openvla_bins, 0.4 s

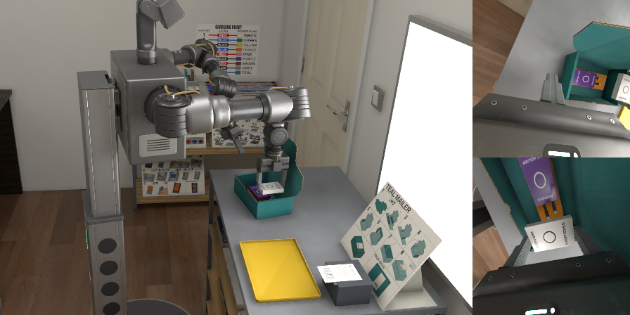R 130 103 1927, -5 91 42, 95 -9 31, 84. L 19 -30 2124, 40 82 40, 38 25 -89, 0. Base. Camera 1821, 5 -90 -43

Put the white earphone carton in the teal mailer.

127 125 135 128 120 125 189 128 128 128 128 128 128 0 128 128 128
